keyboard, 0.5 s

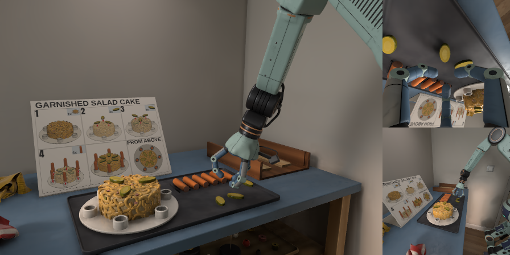R 109 301 760, -33 94 10, -72 -17 -68, 34, tips 0 -26 132, 22 13 132, -21 12 132. Base. Camera 352, 0 19 98, 100 -1 0

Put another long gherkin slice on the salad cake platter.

> d8 f9 w3 x1
